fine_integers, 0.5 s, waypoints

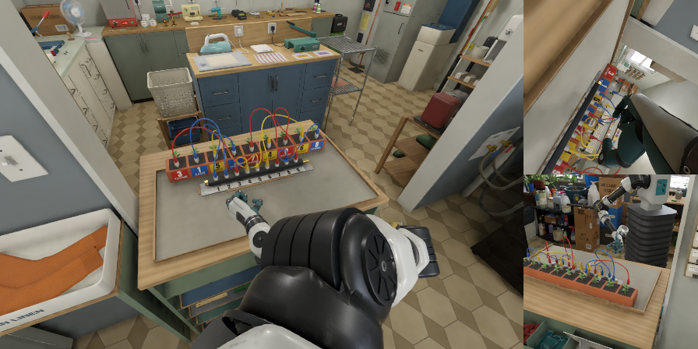R 278 -486 115, 23 -95 -23, 97 23 0, 25, tips 17 19 106, 16 75 108, 6 44 74, -10 40 66, -22 39 59. Base. Head -64 45. Camera 25 -78 704, 31 -63 -71, -90 -44 0
27840,-48601,11480,11782,14942,-9345,2502,1666,1915,10605,1646,7482,10788,613,4351,7444,-1018,4016,6570,-2167,3928,5904,0,0,0,-11183,7851

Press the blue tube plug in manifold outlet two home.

done
